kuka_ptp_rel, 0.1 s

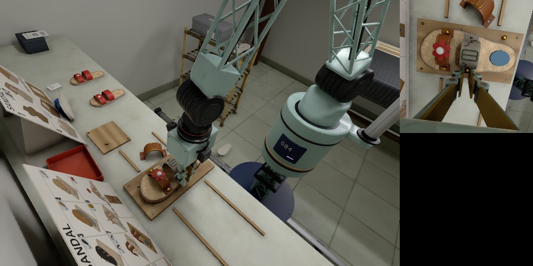R joints 16 38 122 -3 20 76, 645 -185 64, 0 -2 -100, -100 -1 0, 12. Torso joints 155. Camera 944 52 693, -56 -40 -72, -69 71 15

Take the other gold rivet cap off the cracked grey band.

PTP_REL {A1 -0.86, A2 0.07, A3 0.40, A4 -5.62, A5 -0.67, A6 6.25}
GRIP(0.0)
